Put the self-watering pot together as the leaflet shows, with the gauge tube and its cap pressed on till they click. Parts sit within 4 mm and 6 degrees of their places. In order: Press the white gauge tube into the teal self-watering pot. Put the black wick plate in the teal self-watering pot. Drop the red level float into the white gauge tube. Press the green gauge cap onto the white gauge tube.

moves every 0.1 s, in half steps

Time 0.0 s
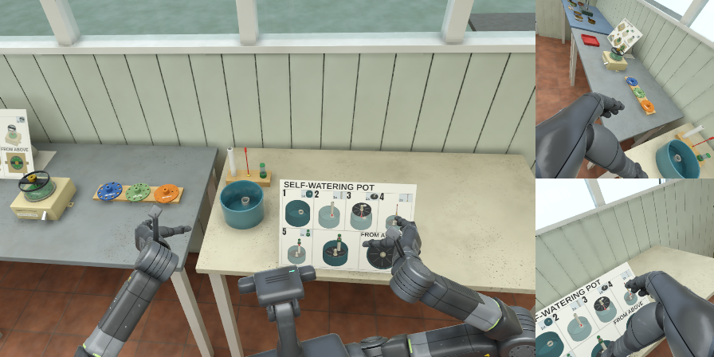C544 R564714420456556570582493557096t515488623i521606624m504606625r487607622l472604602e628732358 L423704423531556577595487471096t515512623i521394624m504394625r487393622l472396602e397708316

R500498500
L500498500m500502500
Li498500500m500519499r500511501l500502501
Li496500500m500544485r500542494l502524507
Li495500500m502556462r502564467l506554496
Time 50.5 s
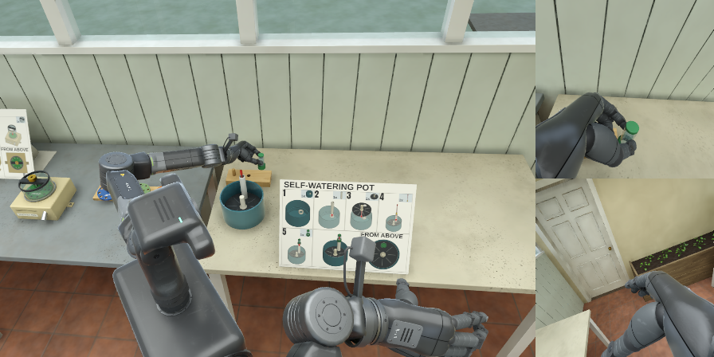C544 R557644330553556563580493440096t515488623i521606624m504606625r487607622l472604602e493645243 L478747535576565502503499400008t515469624i515436625m507455564r490458558l478459552e376699471

L446418435502486501500
L439428449500488500500
L436446462500490500500
L443470475500494500500
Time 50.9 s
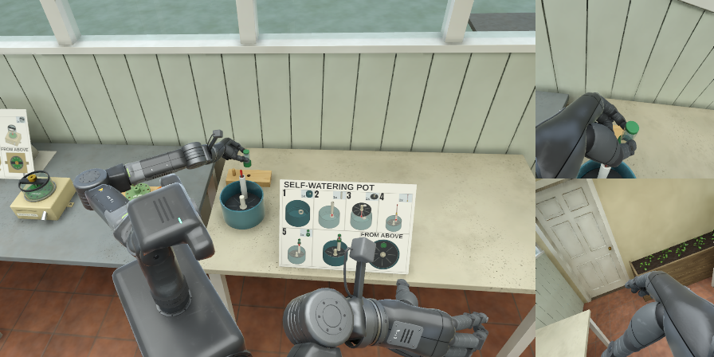C544 R557644330553556564580493440096t515488623i521606624m504606625r487607622l472604602e493645243 L465733524576565509512500401008t515469624i515436625m507455564r490458558l478459552e363704459

L466502487500496500500
L487522495
L500522500
L504508502
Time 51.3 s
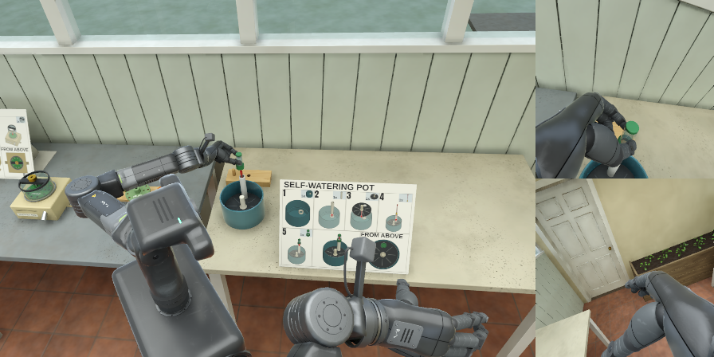C544 R558644330553556564580493440096t515488623i521606624m504606625r487607622l472604602e493645243 L460735523576565511514500401008t515469624i515436625m507455564r490458558l478459552e359705455

hold
hold
L501510498504500497500
L502524496507500495500
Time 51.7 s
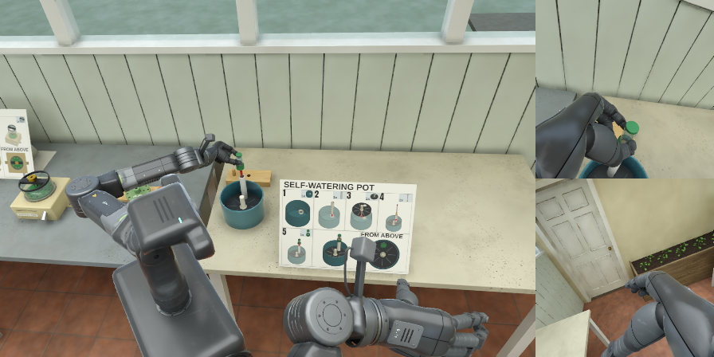C544 R558644330553556563580493440096t515488623i521606624m504606625r487607622l472604602e493645243 L460735523576564511514501401008t515469624i515436625m507455564r490458558l478459552e359705454

L503540495507500495500
L505546496
L504540500
L504528502
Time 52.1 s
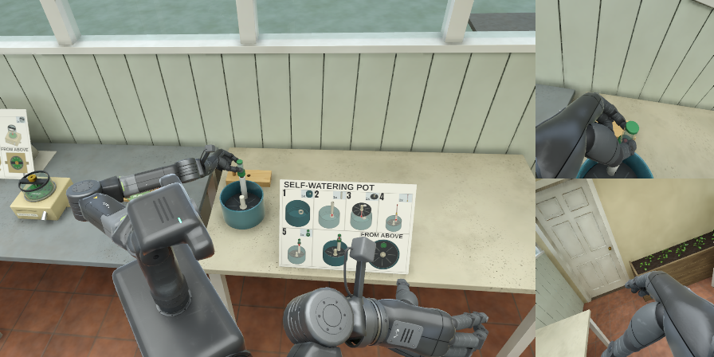C544 R557644330553556564580493440096t515488623i521606624m504606625r487607622l472604602e493645243 L460743522577562513514504401008t515469624i515437625m507455564r490458558l478459552e359708454

L503518499
L503516499
L501516498
L502514501
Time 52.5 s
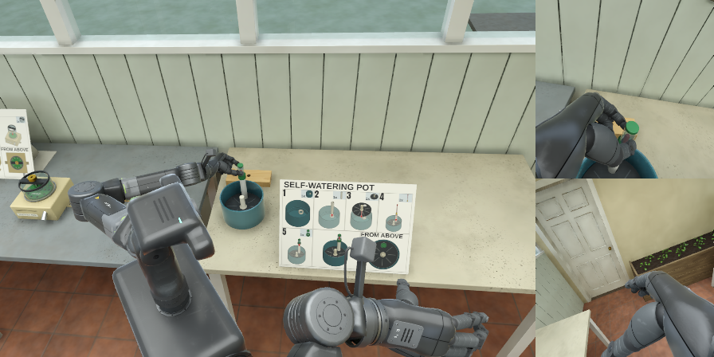C544 R558644330553556564580493440096t515488623i521606624m504606625r487607622l472604602e493645243 L461747522577562513514504401008t515469624i515436625m507455564r490458558l478459552e359709454

hold
hold
hold
L503506499t501492498i501509498r500499500e501508498
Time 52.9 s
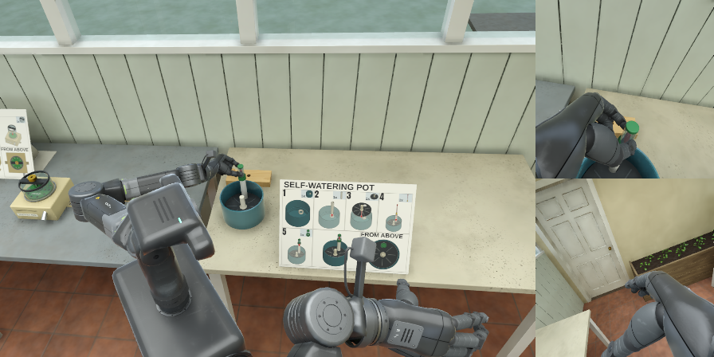C544 R558644330553556564580493440096t515488623i521606624m504606625r487607622l472604602e493645243 L460748523577562513514504401008t515469624i515436625m507455564r490458558l478459552e359709454

L503510499t502486496i503516495e500514496
L503514499t502481494i503520493r500499499e501508498
L503516499l500499499e501508498
L503516499m500500499e502502501
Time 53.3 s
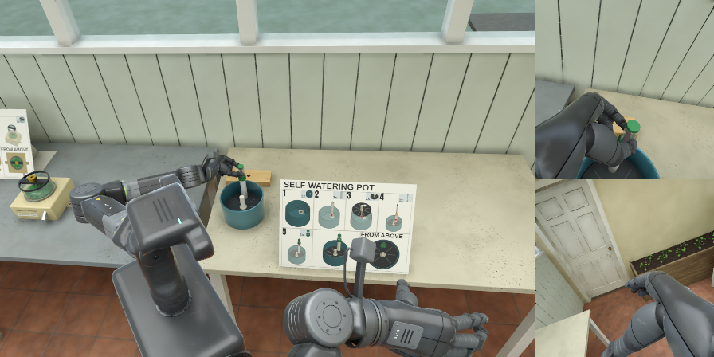C544 R557644330553556564580493440096t515488623i521606624m504606625r487607622l472604602e493645243 L461749522578561513514504401007t518468624i515437625m507455564r490458557l478459552e360710454

Lt499482494r500499499e499506497
hold
hold
hold
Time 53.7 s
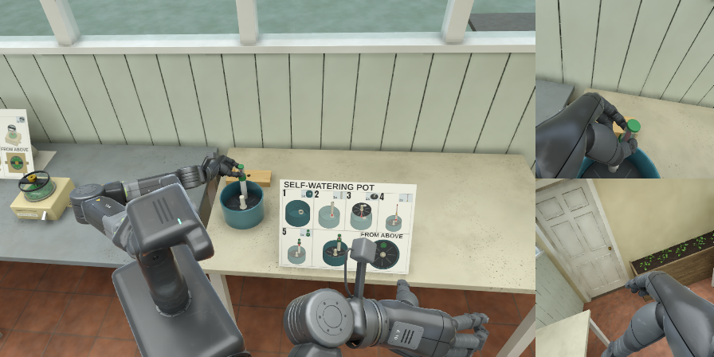C544 R558644330553556564580493440096t515488623i521606624m504606625r487607622l472604602e493645243 L461749522578561514514504401006t518468624i515437625m507455563r490457556l478458551e360711454

L500508500t499491497i502510497
L499506502t500501500i500501500
Li500499500
L502508501t500501500i500499500
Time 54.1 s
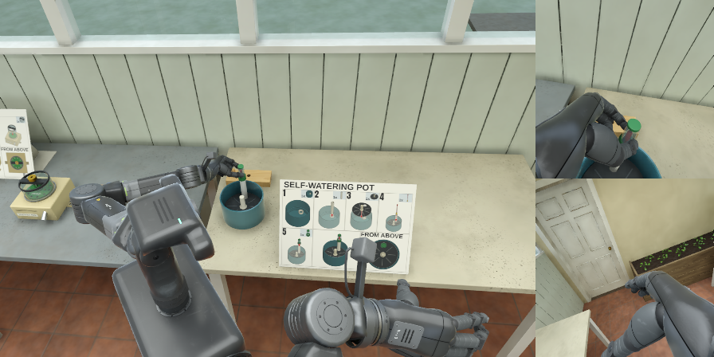C544 R558644330553556564580493440096t515488623i521606624m504606625r487607622l472604602e493645243 L460750523577562513514504401009t518470624i515436625m507455563r490457556l478458551e360711454

L502506501t500501500i500498500
L500500500t500502500i500497500
L495474497t498510500i500491500m500501504r500502503l501502502
L487446495t497518500i500486500m500500506r500501503l500501503
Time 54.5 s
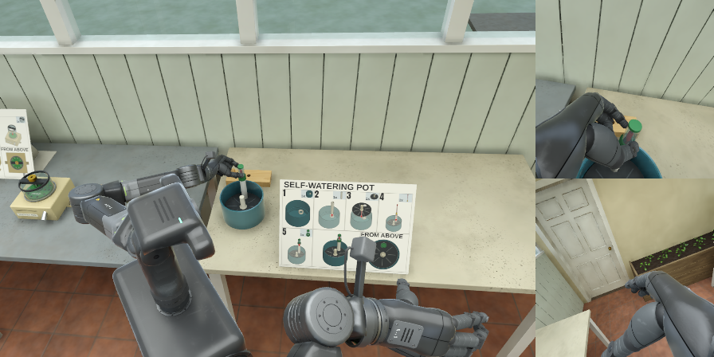C544 R558644330553556563580493440096t515488623i521606624m504606625r487607622l472604602e493645243 L459748523577562513514504401018t518475624i515430625m507456565r490458558l478459552e359710453

L479426493t497519500i500484500m499500507r500502506l501502505
L471418491t498512500m499500506r500500504l500501504
L462408491m499501505r500500504
L455400492r500500502l500500502e468476458
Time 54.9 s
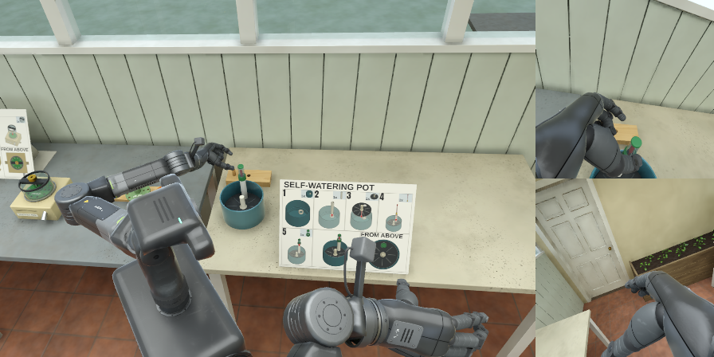C544 R557644330553556564580493440096t515488623i521606624m504606625r487607622l472604602e493645243 L452732521577562513514504401039t515491624i515416625m506457573r490458563l478460557e354705448

L455400492m500500502r500500502e471482460
L457406491l500500502e478486465
L466428491r500501502
L476446494
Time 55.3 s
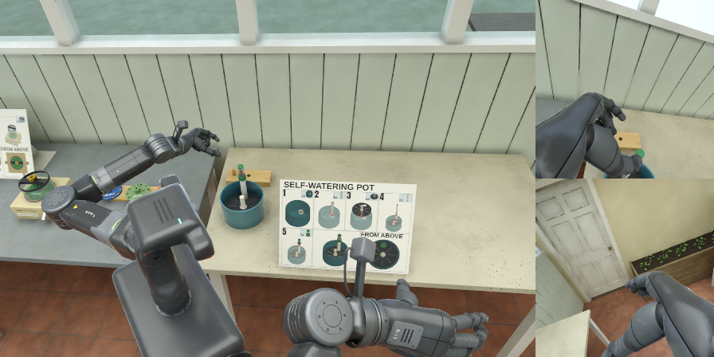C544 R557644330553556564580493440096t515488623i521606624m504606625r487607622l472604602e493645243 L444715519577562513514504401040t515491624i515416625m506456574r490459565l478460559e350702442

L489470499
Ll501501501
hold
hold
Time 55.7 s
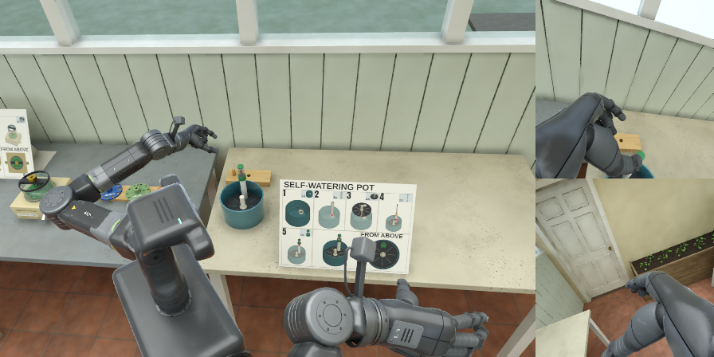C544 R558644330553556563580493440096t515488623i521606624m504606625r487607622l472604602e493645243 L443713519577562513514504401040t515491624i515416625m506456574r490460566l479461560e349701441

hold
hold
hold
hold
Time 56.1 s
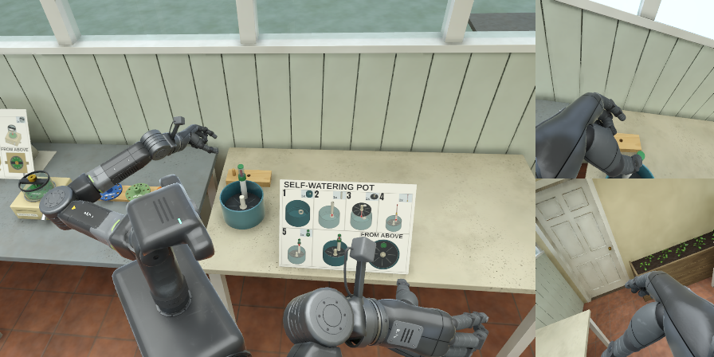C544 R557644330553556563580493440096t515488623i521606624m504606625r487607622l472604602e493645243 L443713519577562513514504401040t515491624i515416625m506456574r490460566l479461560e349701441

hold
hold
hold
hold
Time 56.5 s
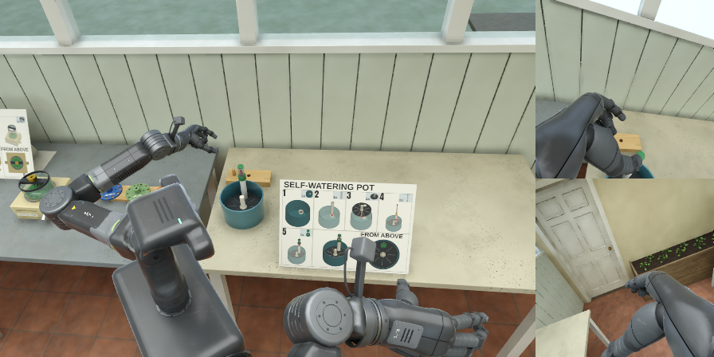C544 R558644330553556564580493440096t515488623i521606624m504606625r487607622l472604602e493645243 L443713519577562513514504401040t515491624i515416625m506456574r490460566l479461560e349701441

done
